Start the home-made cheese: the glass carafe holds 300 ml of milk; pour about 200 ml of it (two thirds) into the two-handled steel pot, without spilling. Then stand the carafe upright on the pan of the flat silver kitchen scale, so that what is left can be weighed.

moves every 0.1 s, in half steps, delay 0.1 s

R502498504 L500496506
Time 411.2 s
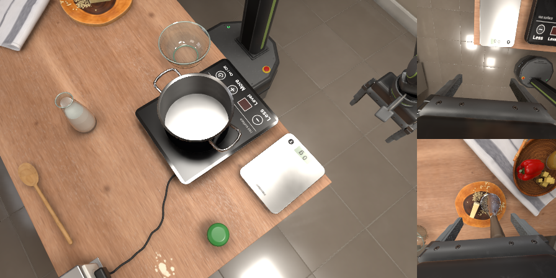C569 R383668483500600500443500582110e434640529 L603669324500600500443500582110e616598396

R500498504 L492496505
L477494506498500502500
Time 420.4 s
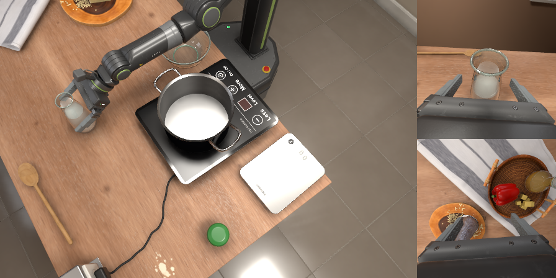C569 R349684496500600500443500582110e414642529 L400705346426550455448500585110e501669413

hold
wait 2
L508498507500500502460
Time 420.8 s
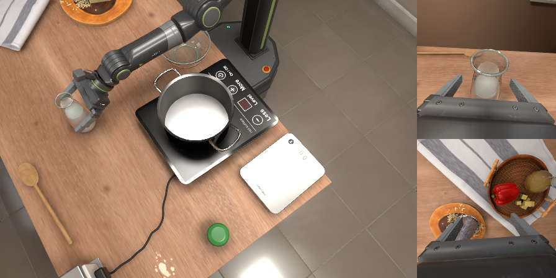C569 R349684496500600500443500582110e414642529 L400705346426550455448500585110e501669413

L508496507500500502460
L508496505500502500460
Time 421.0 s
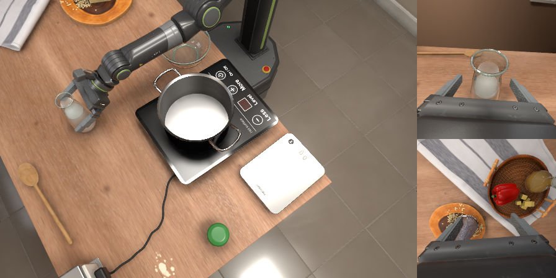C569 R349684496500600500443500582110e414642529 L400706346426550455448500585110e501670413

L506494504
L506496504500500500460
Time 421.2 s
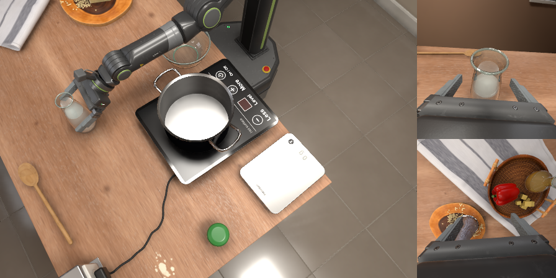C569 R349684496500600500443500582110e414642529 L400705346426550456449500586099e501669413

L506496506500500500460
L508496507500500500460
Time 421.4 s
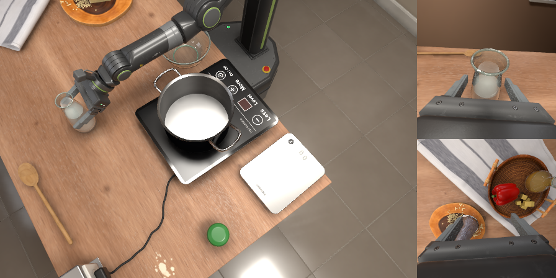C569 R349684496500600500443500582110e414642529 L400705346426550455448500586070e501669413

L508496505500500500460
L508498505500500500490
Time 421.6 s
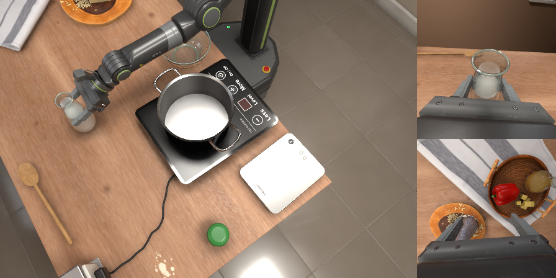C569 R349684496500600500443500582110e414642529 L400705346426550455448500586062e501669413

L508498505500500500490
L508488507500500500490
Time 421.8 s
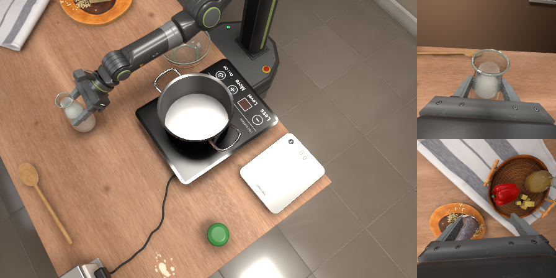C569 R349684496500600500443500582110e414642529 L400705346426550456449500586062e501669413

L508472507
L508448505498498500500
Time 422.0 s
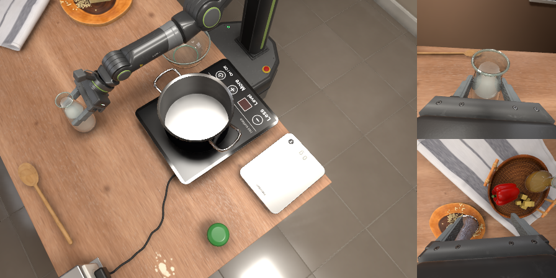C569 R349684496500600500443500582110e414642529 L400705346426551456448500586062e501670413

L510426505498496502500
L521414510500492502500
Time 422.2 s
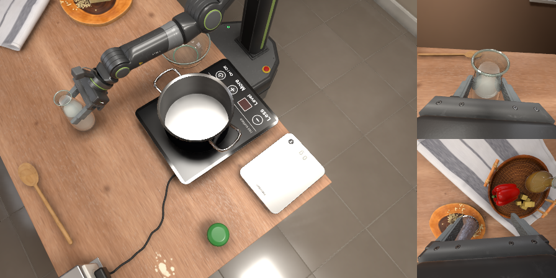C569 R348684496500600500443500582110e414642529 L400701346427551455448500585062e502671413

L533406513500486502500
L547408514502480504500
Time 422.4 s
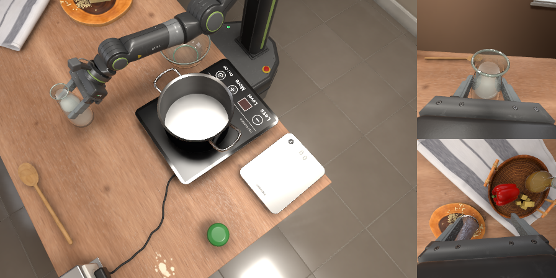C569 R349684496500600500443500582110e414642529 L403690347429551452444500583062e505675412

L561418517506476506500
L569428519509476509500
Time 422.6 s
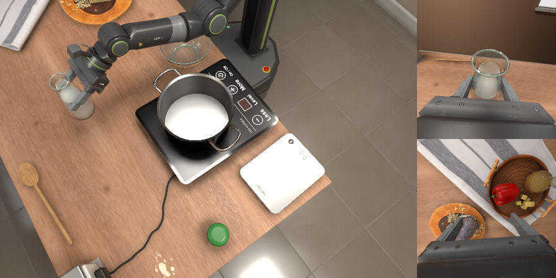C569 R349684496500600500443500582110e414642529 L407683348431551448439499579062e506676413

L569440519515476513500
L567450517519478518500
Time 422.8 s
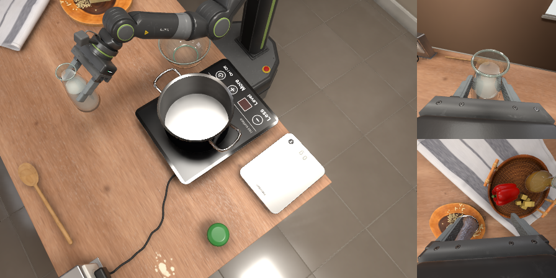C569 R349684496500600500443500582110e414642529 L414675350435551444432494573062e509679412

L567456515519478519500
L567462515518478521500
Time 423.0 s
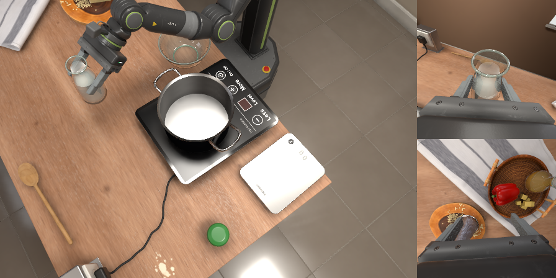C569 R349684496500600500443500582110e414642529 L424669353437551442426482565061e514683411

L567466513518478521500
L567468511518480523500
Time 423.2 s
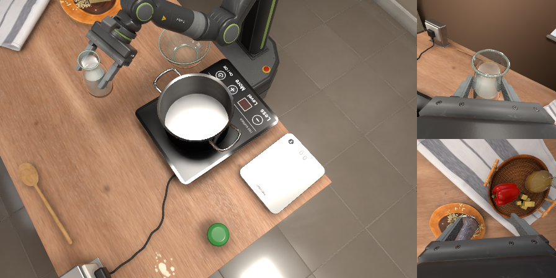C569 R349684496500600500443500582110e414642529 L431666354438550440422472557061e518685409

L568470507518480525500
L572474506516480525500
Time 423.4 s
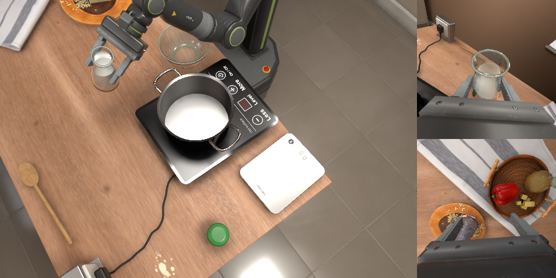C569 R349684496500600500443500582110e414642529 L436663355438550439422464550061e521686408

L578476502516482525500
L579478496514482523500
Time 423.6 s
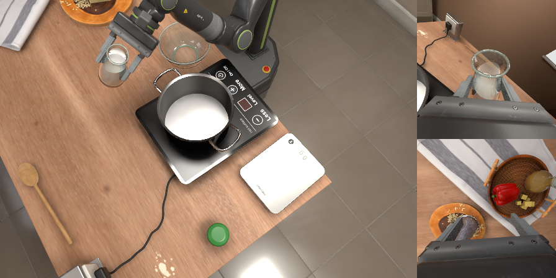C569 R349684496500600500443500582110e414642529 L444661356438548438422454542061e527687405

L575484492510484521500
L565490489509488517500
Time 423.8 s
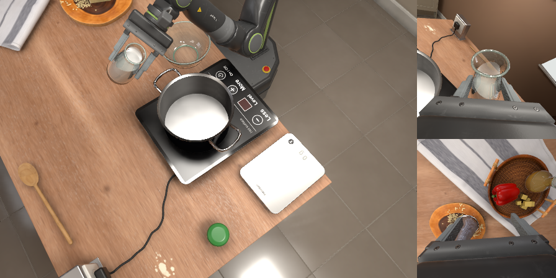C569 R349684496500600500443500582110e414642529 L455658355439546436424443532061e539688400

L549494488505492512500
L531496490503494508500
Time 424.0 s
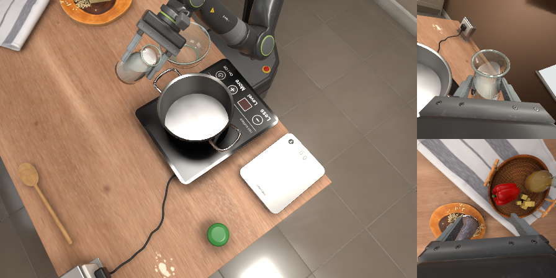C569 R349684496500600500443500582110e414642529 L461658353439544435426438527061e546687397

L514498497
hold
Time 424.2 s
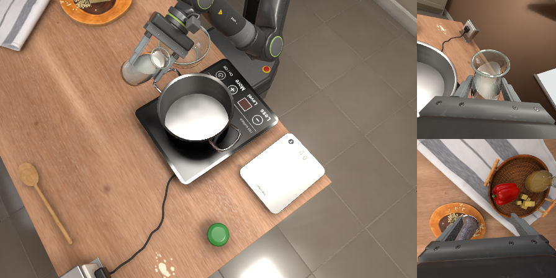C569 R349684496500600500443500582110e414642529 L464658352439544434427436525061e548687397

hold
hold
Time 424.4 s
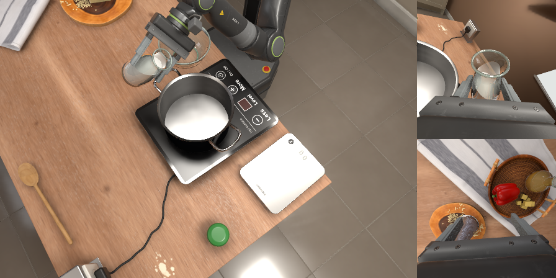C569 R349684496500600500443500582110e414642529 L464658352439544434427436525061e548687397

hold
L502494504
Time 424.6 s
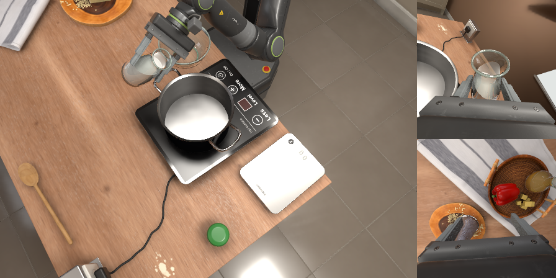C569 R349684496500600500443500582110e414642529 L464658352439544434427436525061e548687397

L502492504
hold
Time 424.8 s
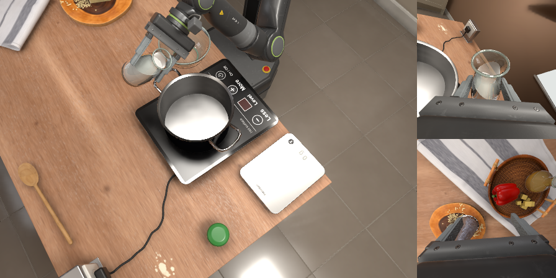C569 R349684496500600500443500582110e414642529 L464658352439544434427436525061e548687397

L502494504
hold
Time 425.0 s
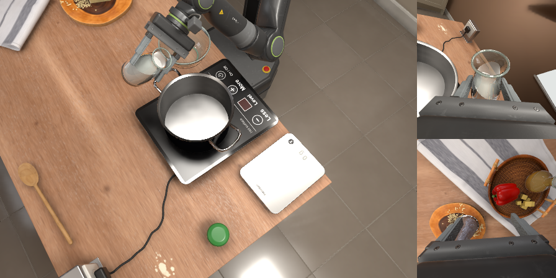C569 R349684496500600500443500582110e414642529 L464658352439544434427436525061e548687397

hold
L502506504505500514500
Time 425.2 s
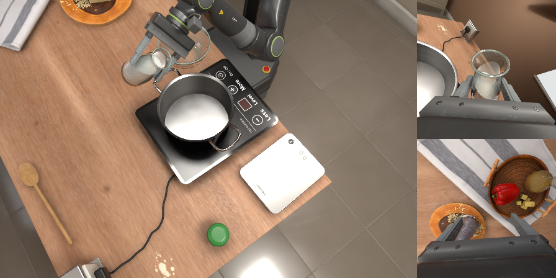C569 R349684496500600500443500582110e414642529 L464658352439544434427436525061e548687397

L500516506512500527500
L502518504514500531500
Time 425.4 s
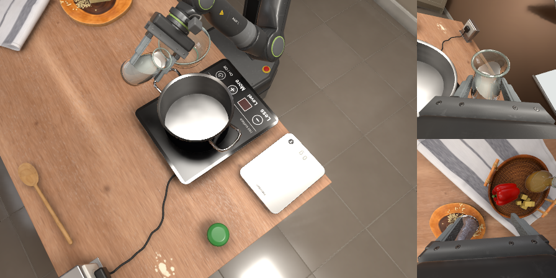C569 R349684496500600500443500582110e414642529 L464659352437542435430433524061e549687397

L504516502514500531500
L504514502516500531500
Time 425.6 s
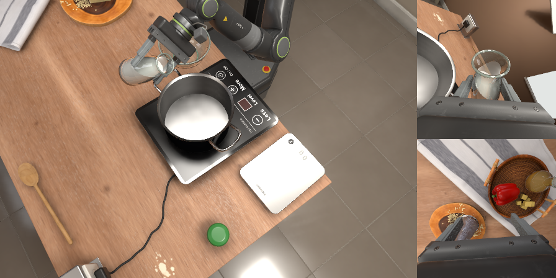C569 R349684496500600500443500582110e414642529 L463662353431537437441422519061e557690398

L504510504516502531500
L504506504512500527500
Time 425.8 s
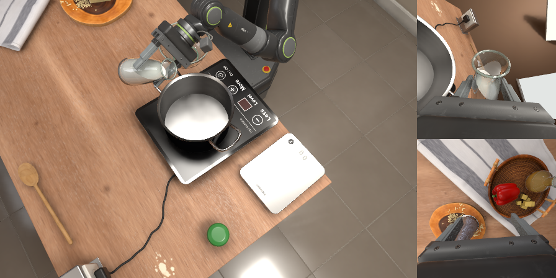C569 R349684496500600500443500582110e414642529 L464664352428533439448416515061e559691399

L504502502510500523500
L504500502509500519500
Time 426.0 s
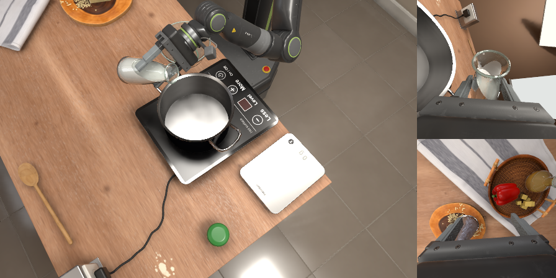C569 R349684496500600500443500582110e414642529 L464665352424528441459409510061e564692400

L504498502507500517500
L504496502505500514500
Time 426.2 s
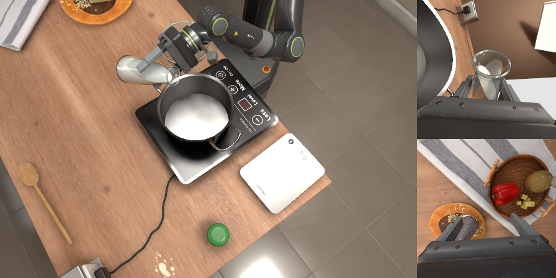C569 R349684496500600500443500582110e414642529 L464665352423525442464407507061e565693400

L504496502505500512500
L504496502505500510500
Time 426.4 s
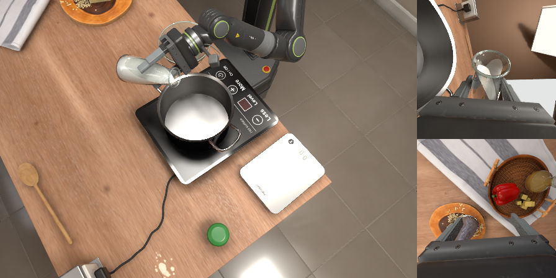C569 R349684496500600500443500582110e414642529 L464665352422522442469405505061e567693400

L504496502505500512500
L504494502505500512500
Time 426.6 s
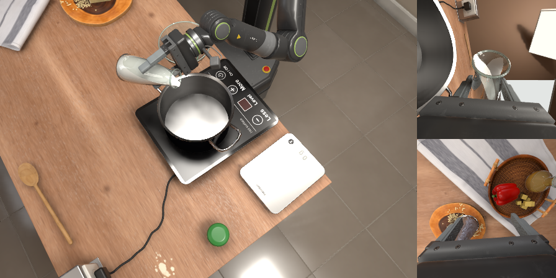C569 R349684496500600500443500582110e414642529 L464665352421520443473404503061e568693401

L504494502505500512500
L504494504505500512500
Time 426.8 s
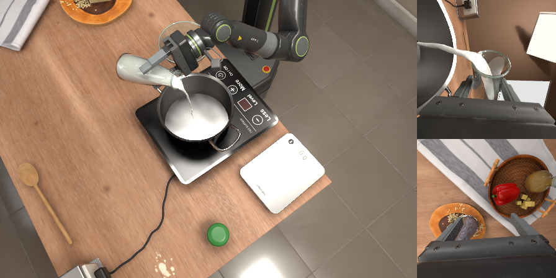C569 R349684496500600500443500582110e414642529 L465665352420518443478402501061e570694401

L504494502505500510500
L504492502505500510500
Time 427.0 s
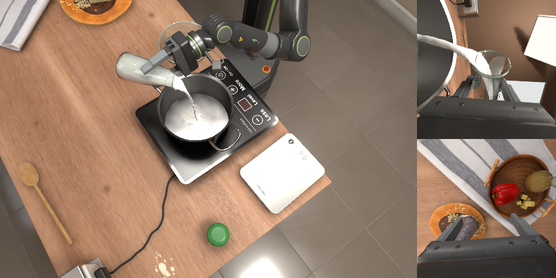C569 R349684496500600500443500582110e414642529 L465665352419515444482402499061e570694401

L504492502505500512500
L504492502505500512500
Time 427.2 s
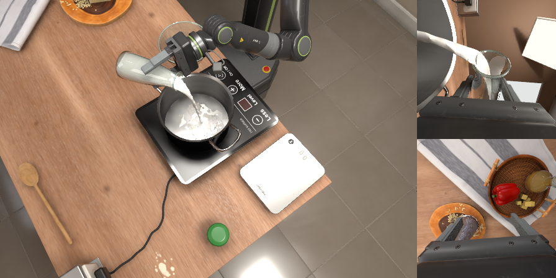C569 R349684496500600500443500582110e414642529 L465665352418514444486401497061e571694402

L504490502505500512500
L504490502505500512500
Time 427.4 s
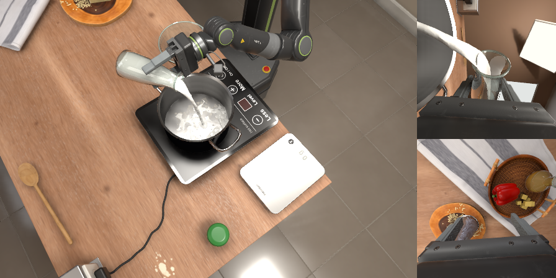C569 R349684496500600500443500582110e414642529 L465664352418512444489401495061e572694402

L504490502505500510500
L504492502504500506500
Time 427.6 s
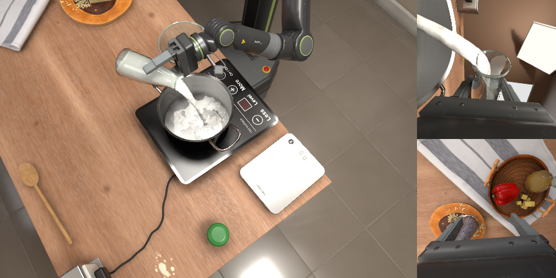C569 R349684496500600500443500582110e414642529 L466664352417509444494400493061e573694402

L502494504
L502496504500500502500
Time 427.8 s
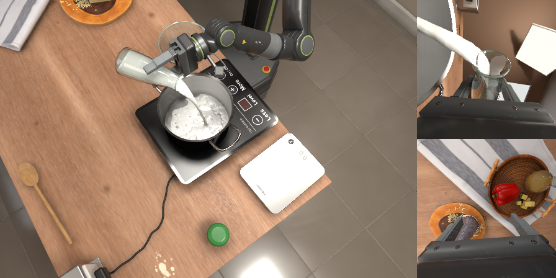C569 R349684496500600500443500582110e414642529 L466663351417508444496400492061e573694402

hold
hold
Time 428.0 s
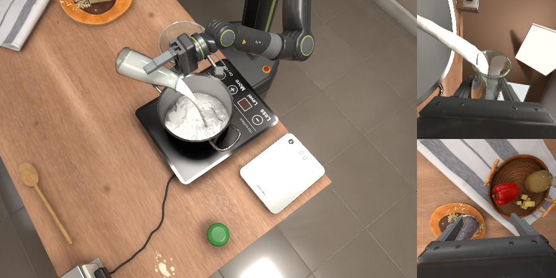C569 R349684496500600500443500582110e414642529 L466663352417508444496400492061e573694402

hold
hold
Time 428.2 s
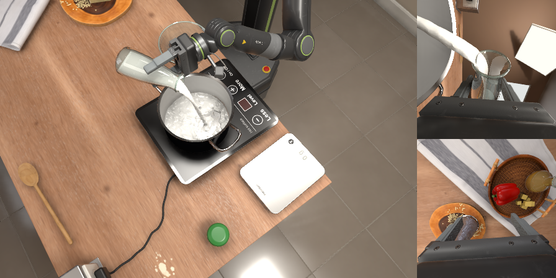C569 R349684496500600500443500582110e414642529 L466663352417508444496400492061e573694402

hold
hold
